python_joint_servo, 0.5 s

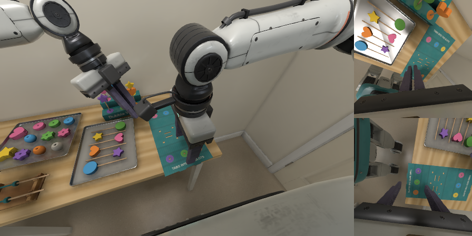R joints 113 32 -96 127 107 -84 0, 316 -88 122, 5 0 -100, 100 7 5, 80. L joints 110 29 -100 89 124 -77 101, 455 42 158, -12 -33 -94, 70 -70 15, 7. Torso joints 338. Base. Camera 146 -20 445, 65 -17 -74, -25 -97 0
right.servo_j([1.978, 0.552, -1.676, 2.222, 1.865, -1.459, -0.004])
right.gripper.move(0.080)
left.servo_j([1.921, 0.504, -1.751, 1.561, 2.157, -1.349, 1.758])
left.gripper.move(0.007)
torso.move(0.338)
base.move(0.000, 0.000, 0.000)

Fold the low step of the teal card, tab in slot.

right.servo_j([1.841, 0.493, -1.788, 2.251, 1.641, -1.358, 0.047])
left.servo_j([1.858, 0.624, -1.861, 1.812, 2.106, -0.865, 2.409])
left.gripper.move(0.000)
